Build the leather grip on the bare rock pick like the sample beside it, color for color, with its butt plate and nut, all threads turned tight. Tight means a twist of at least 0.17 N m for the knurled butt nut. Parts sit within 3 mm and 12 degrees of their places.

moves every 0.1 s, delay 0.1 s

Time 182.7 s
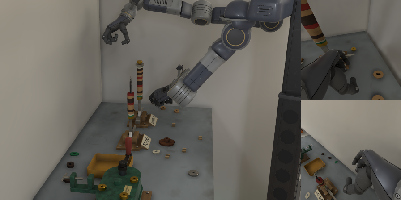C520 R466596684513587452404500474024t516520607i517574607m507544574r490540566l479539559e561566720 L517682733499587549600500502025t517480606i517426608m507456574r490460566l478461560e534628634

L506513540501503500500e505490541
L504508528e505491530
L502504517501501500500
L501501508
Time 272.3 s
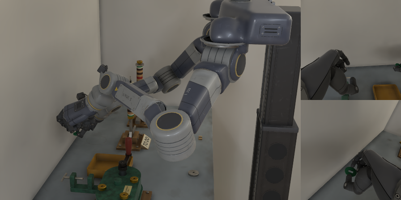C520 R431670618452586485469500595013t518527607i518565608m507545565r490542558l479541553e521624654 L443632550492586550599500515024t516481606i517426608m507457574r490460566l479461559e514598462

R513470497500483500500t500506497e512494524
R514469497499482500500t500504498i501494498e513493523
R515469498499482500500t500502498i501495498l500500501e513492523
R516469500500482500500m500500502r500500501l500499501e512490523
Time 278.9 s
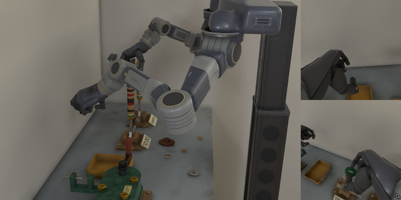C520 R481618651497587450400500506013t518526607i518565608m506544566r490542559l478541553e560604727 L448632586493586550599500515024t516481606i517426608m507457574r490460566l479461559e518598497

R501510499
R502510500
R501510500
R501510500
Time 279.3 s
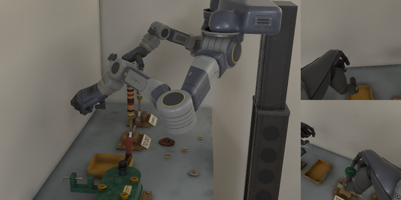C520 R481623649498587450400500506013t518526607i518565608m506544566r490542559l478541553e562607726 L448632586493586550599500515024t516481606i517426608m507457574r490460566l479461559e519598497

R501510500e505503499
R501509500
R501506500
R501503500
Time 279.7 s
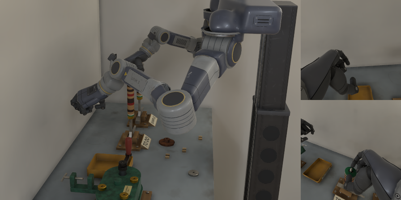C520 R481627649497587450400500506013t518526607i518565608m506544566r490542559l478541553e564609725 L448632586493586550599500515024t516481606i517426608m507457574r490460566l479461559e519598497

R501501500
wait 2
Rt499501499i500498499
Rt500500501i500499500
Rt500498500i500502500
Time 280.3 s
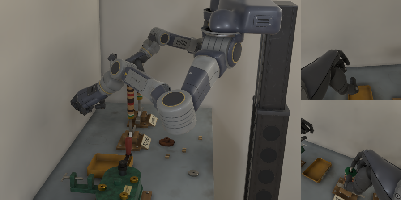C520 R481627649497587450400500506013t518526607i518565608m506544566r490542559l478541553e564609725 L448632586493586550599500515024t516481606i517426608m507457574r490460566l479461559e519598497

Rt500497500i500503500
Rt500495501i500504500
Rt499493500i499508499m500500502r500500502l500500501
Rt499496499m500500505l501498503
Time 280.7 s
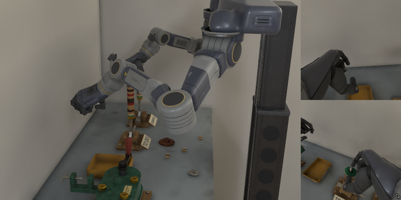C520 R481628650497587450400500506021t518521608i517570608m506544567r490542559l478541554e564609725 L448632586493586550599500515024t516481606i517426608m507457574r490460566l479461559e519598497

Rm500500506
Rm500500505r500500502l500499504
R501500500
R501499501t499496501i499504501r500500502l500500502
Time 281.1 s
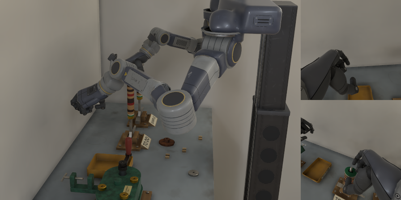C520 R481628650497587450400500506025t517519607i517574607m506543573r490542562l478539558e564609725 L448632586493586550599500515024t516481606i517426608m507457574r490460566l479461559e519598497

R501497502m500500501r500500502l501500502
R502493503
R502488504500499500500r500500502
R502482499501496500500r500499501
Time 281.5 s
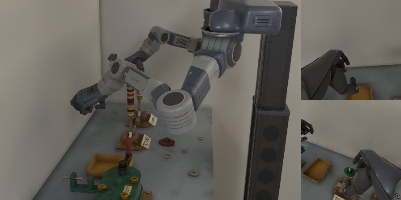C520 R481625651498587450400500505031t516515608i516578608m506543574r490542564l479539560e564607726 L448632586493586550599500515024t516481606i517426608m507457574r490460566l479461559e519598497

R503477489501493500500r500499501
R505477478502490500500r500499501
R510482469503486501500e468482502
R516494465503484501500e473488499
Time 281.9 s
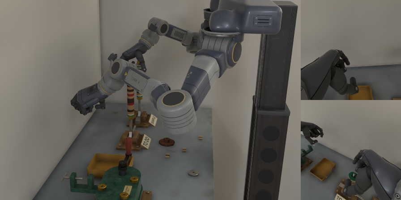C520 R484616642505588453401500490031t516515608i516578608m506543574r490540566l479539560e553600728 L448632586493586550599500515024t516481606i517426608m507457574r490460566l479461559e519598497

R523508466503483501500
R529520468503482501500
R532527470503482501500
R534530471503482501500
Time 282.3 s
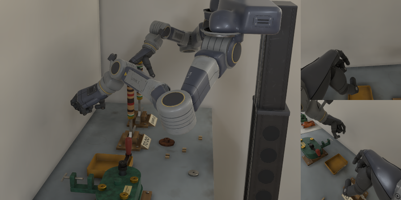C520 R496624628515591461407500464031t516515608i516578608m506543574r490540566l479539560e547603725 L448632586493586550599500515024t516481606i517426608m507457574r490460566l479461559e519598497

R534531471503481502500e493510492
R533532471503481502500e490509491
R532532471503482502500e488512488
R531534472503483503500e488514485
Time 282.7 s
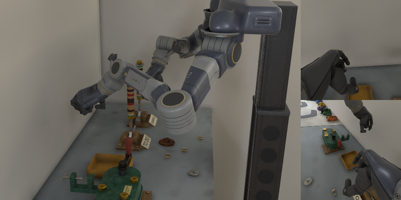C520 R510638616523593470421500439031t516515608i516578608m506543574r490540566l479539560e543608720 L448632586493586550599500515024t516481606i517426608m507457574r490460566l479461559e518598497

R529536473503484503500e488514484
R527539474502485502500e489515483
R525541475501486502500
R524542475501486502500
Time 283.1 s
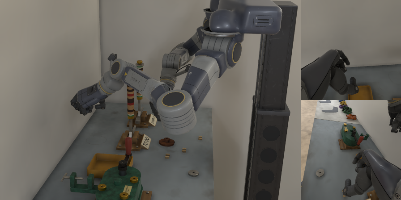C520 R521653605525594479435500424031t516515608i516578608m506543574r490540566l479539560e539613715 L448632586493586550599500515024t516481606i517426608m507457574r490460566l479461559e519598497

R524543475501486502500
R524543476501486503500
R523543476501486503500
R522540477501487503500
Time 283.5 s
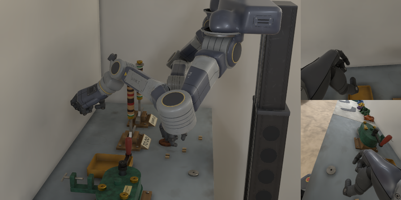C520 R531672595526596486454500411031t516515608i516578608m506543574r490540566l479539560e535620705 L448632586493586550599500515024t516481606i517426608m507457574r490460566l479461559e519598497

R520536480501489502500
R515528485500492502500
R510517490500494501500
R506509495
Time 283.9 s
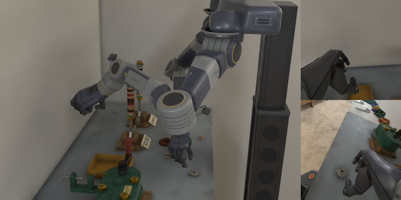C520 R538688586525597492469500405031t516515608i516578608m506543574r490540566l479539560e532627693 L448632586493586550599500515024t516481606i517426608m507457574r490460566l479461559e519598497

hold
hold
hold
hold
hold
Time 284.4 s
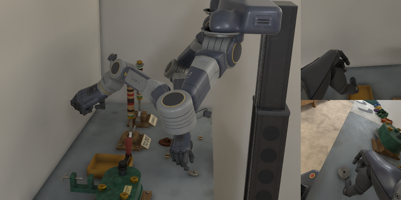C520 R539688586525596492469500405031t516515608i516578608m506543574r490540566l479539560e532627692 L448632586493586550599500515024t516481606i517426608m507457574r490460566l479461559e519598497

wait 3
R502502501
R503505500500499501500
R505509500
R507512500
R507512500
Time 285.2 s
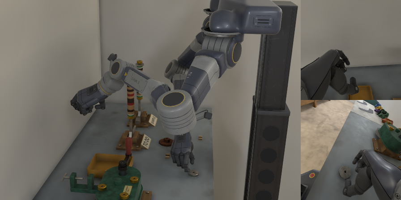C520 R540691585524597492470500405031t516515608i516578608m506543574r490540566l479539560e532628692 L448632586493586550599500515024t516481606i517426608m507457574r490460566l479461559e519598497

R507510499
R504508499
R503504500
R502501500
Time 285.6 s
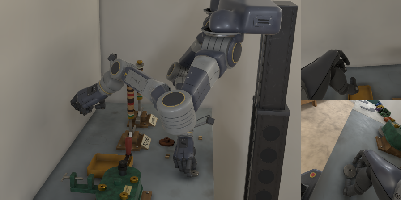C520 R542695585524597492470500405031t516515608i516578608m506543574r490540566l479539560e535630691 L448632586493586550599500515024t516481606i517426608m507457574r490460566l479461559e519598497

hold
R501500500t500503499i500496499
Rt501505499i501496499
Rt500504499
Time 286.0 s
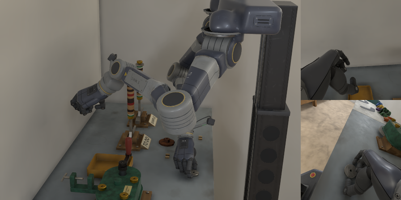C520 R542696585524597492470500405027t516518607i516575608m506543574r490540566l479539560e535630690 L448632586493586550599500515024t516481606i517426608m507457574r490460566l479461559e519598497

Rt501505499i501495500
Rt500504500
Ri500495500
Rt499500500i500498499l500500499
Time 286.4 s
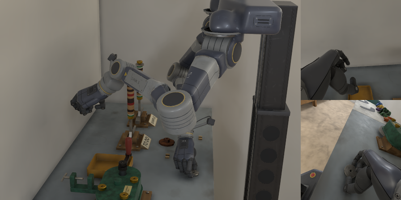C520 R542696585524597492470500405022t516521607i517572608m506543574r490540566l479539560e535630690 L448632586493586550599500515024t516481606i517426608m507457574r490460566l479461559e519598497

Rt500504499i501494498m500500497r500500498l500500498
Rt501509497i502491496r500500497l500500497
R501500501t501510497i501491496m500500497
Rt501512496i501489496m500500497r500500497l501500497
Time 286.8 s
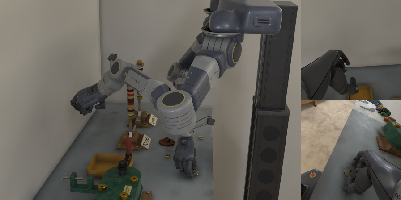C520 R542696585524597492470500405021t516521606i517571607m506544571r491540563l479539557e535630690 L448632586493586550599500515024t516481606i517426608m507457574r490460566l479461559e519598497

Rt501512497m500500497r500500497
Rm500500497l501501498
Rm500500497r499500497l500500498
hold
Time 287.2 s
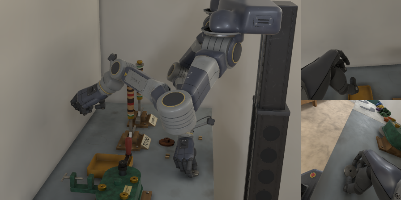C520 R542696585524597492470500405021t517521607i517571607m506544568r491540560l479540555e535630690 L448632586493586550599500515024t516481606i517426608m507457574r490460566l479461559e519598497

Rm500500497r500501497l500500498
hold
hold
R502501501m500501498r499501499l500501499
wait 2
Rr500501499l500501499
hold
R501499500
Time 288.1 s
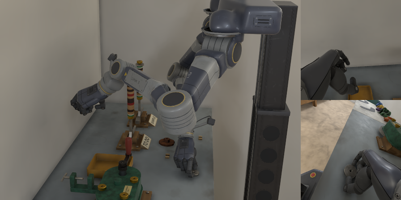C520 R542696585524597492470500405021t517521607i517571607m506545563r490542556l478541551e535630691 L448632586493586550599500515024t516481606i517426608m507457574r490460566l479461559e519598497

R501497500
R501491500
R500484501
R498477505500501500500
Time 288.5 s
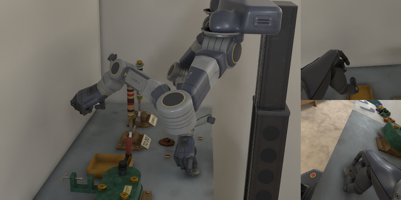C520 R542693585524597492470500405021t517521607i517571607m506545563r490542556l478542551e535630691 L448632586493586550599500515024t516481606i517426608m507457574r490460566l479461559e519598497

R494472510500503500500
R489468517500505500500
R484465524500507500500
R480464529500508500500
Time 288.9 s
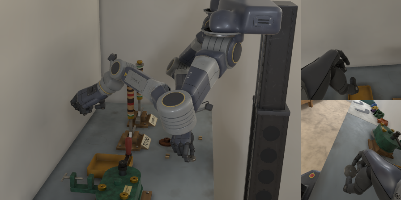C520 R537678592523597490463500407021t517521607i517571607m506545563r490542556l478542551e534624700 L448632586493586550599500515024t516481606i517426608m507457574r490460566l479461559e519598497

R477464532500509500500
R477464534500510500500
R477464534500510500500
R477463533501509500500
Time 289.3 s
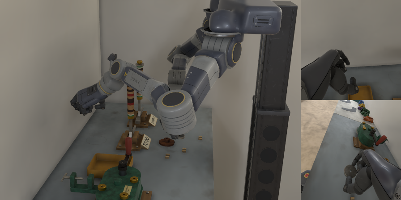C520 R527662606522597487450499414021t517521607i517571607m506545563r490542556l478542551e537612714 L448632586493586550599500515024t516481606i517426608m507457574r490460566l479461559e519598497

R477463533501509499500e507464528
R476464533500510499500e511462526
R476464533500510500500e515463524
R476464533500510500500e518465521
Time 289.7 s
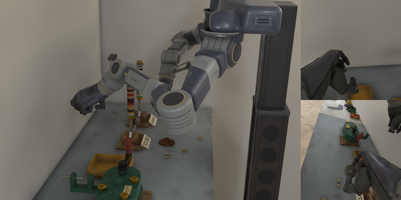C520 R516646621520597484437500422021t517521607i517571607m506545563r490542556l478542551e543596726 L448632586493586550599500515024t516481606i517426608m507457574r490460566l479461559e519598497

R476465533500510500500e520468518
R475465533500510500500e521470515
R475465533500511500500
R475465533500511500500
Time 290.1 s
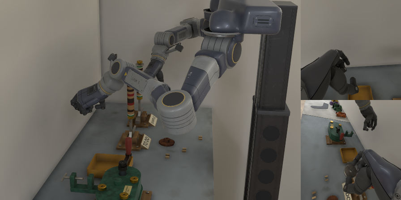C520 R506632634517597481427500431021t517521607i517571607m506545563r490542556l478542551e550585731 L448632586493586550599500515024t516481606i517426608m507457574r490460566l479461559e519598497

R475466533500510500500
R473469533500510500500
R470475531500510500500
R468484527500509500500e496491499
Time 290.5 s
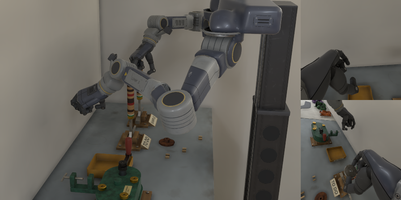C520 R494618649514597479417500444021t517521607i517571607m506545563r490542556l478542551e558578734 L448632586493586550599500515024t516481606i517426608m507457574r490460566l479461559e519598497

R468494522500508500500e491494498
R473500516500506500500e490498498
R482503510500504500500
R491502505
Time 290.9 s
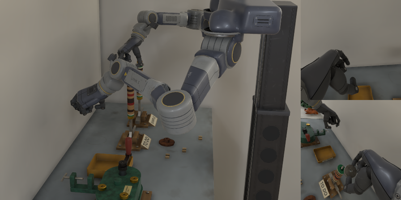C520 R480616658512596477412500453021t517521607i517571607m506545563r490542556l478542551e556575734 L447632586493586550599500515024t516481606i517426608m507457574r490460566l479461559e519598497

R498500502
hold
hold
Rt501512495i502489497r500501500
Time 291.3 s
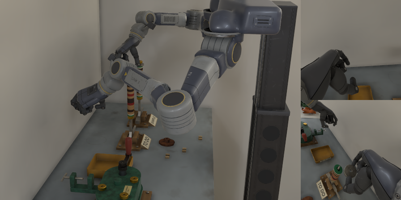C520 R479617659512597477411500454021t517521607i517571607m506545563r490542556l478542551e555576734 L448632586493586550599500515024t516481606i517426608m507457574r490460566l479461559e519598497

hold
hold
R501499499
hold
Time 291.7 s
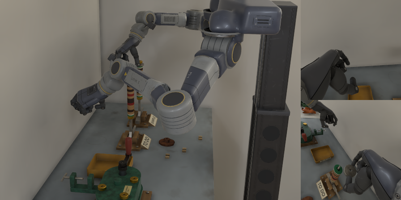C520 R479617659512597477411500454021t517522606i517572609m506545563r490543556l478542551e555576734 L448632586493586550599500515024t516481606i517426608m507457574r490460566l479461559e519598497

R501499499
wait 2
R502499497
R504499494
R505499490
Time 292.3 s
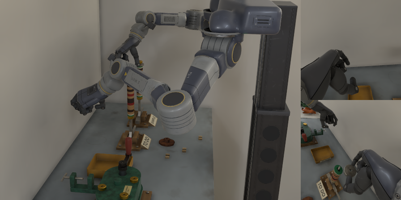C520 R479616658512597477411500454021t517523606i517572609m506545563r490543556l478542551e554576734 L448632586493586550599500515024t516481606i517426608m507457574r490460566l479461559e519598497

R506500486
R506502485
R506503487
R504506492
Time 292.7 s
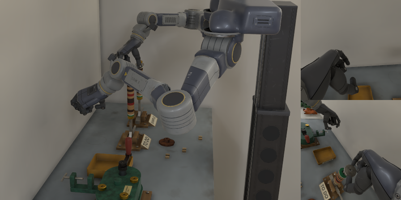C520 R481617652512597477411500454021t517523606i517572609m506545563r490543556l478542551e552575733 L448632586493586550599500515024t516481606i517426608m507457574r490460566l479461559e519598497

R502509496
R502510499t501510497i502487494e500502500
R502511500
R501510500
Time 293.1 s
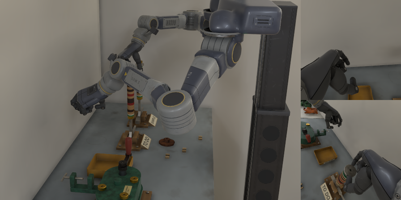C520 R482621650512597477411500454021t517523606i517572609m506545563r490543556l478542551e551576733 L448632586493586550599500515024t516481606i517426608m507457574r490460566l479461559e519598497

R501510500
R502507501
R501504501
hold
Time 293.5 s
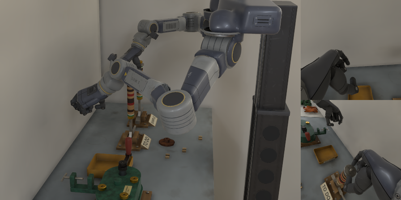C520 R482625650512597477411500454021t517522606i517572608m506545563r490543556l478542551e552578733 L448632586493586550599500515024t516481606i517426608m507457574r490460566l479461559e519598497

hold
hold
R501499500500500500500
hold
R501500500
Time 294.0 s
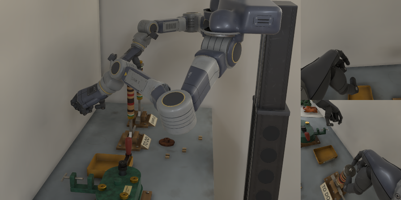C520 R481625651512597477411500454021t517522606i517571608m506545563r490543556l478542551e552579733 L448632586493586550599500515024t516481606i517426608m507457574r490460566l479461559e519598497

hold
R501499500
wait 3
Rt499508498i501491497
Rt500502499i500497499
Rt500499500i500501500
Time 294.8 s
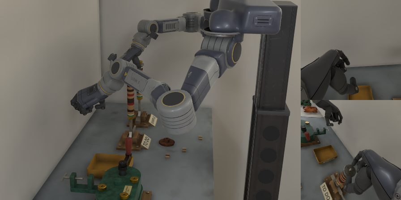C520 R481625651512597477411500454021t517522607i517571608m506545563r490543556l478542551e552578733 L448632586493586550599500515024t516481606i517426608m507457574r490460566l479461559e519598497

Rt500497500i500502500
Rt500496500i500504500
Rt499495501i499506500m500500501
Rt499496501i499506500m500499505r500500503l501498503
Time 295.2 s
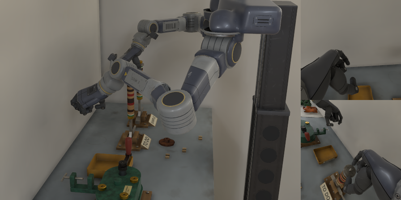C520 R481625651512597477411500454025t517519607i517573608m506545563r490543556l478542551e552578733 L448632586493586550599500515024t516481606i517426608m507457574r490460566l479461559e519598497

Rm500500506r500499504l501498506
Ri500501500m500500506r500498507
Rm500500506l500500502
Rt500503499i500495499m500499505r500498505l500500504
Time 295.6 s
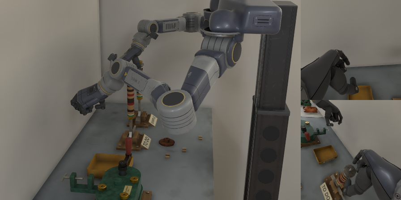C520 R481625651512597477411500454031t516516607i516579608m506544570r490541562l479539556e552578733 L448632586493586550599500515024t516481606i517426608m507457574r490460566l479461559e519598497

R501499501t501504499i501495499r500499503
R501498503501500500500i501496500
R499495507i500499500
R497492511t500505499i500496499m500500499r500500499l500500498
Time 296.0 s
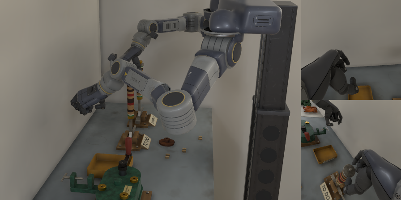C520 R481624652512597478411500454025t517519607i517574608m506543574r490540566l479539560e552578733 L448632586493586550599500515024t516481606i517426608m507457574r490460566l479461559e519598497

R494494519501500500500t499501500i500498500m500501500r500501500l500500499
R492499528502499501500t500504499i501494498m500500498r500501498l500500498
R491506537502498501500t500499500i500499500m500500501r500500501l501500501e514508502
R490511544502498501500i500502501e515508502
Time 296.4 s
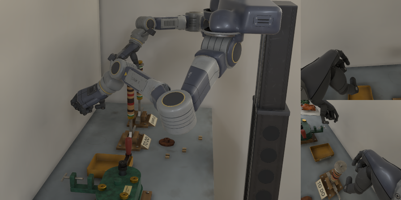C520 R478623662511597479412500453019t516523606i517569606m506544573r490541565l478539558e557580734 L448632586493586550599500515024t516481606i517426608m507457574r490460566l479461559e519598497

R489514547503498502500e513510501
R489515548504498502500e510511500
R489515548504498502500e507511499
R490515548503498502500e502510498
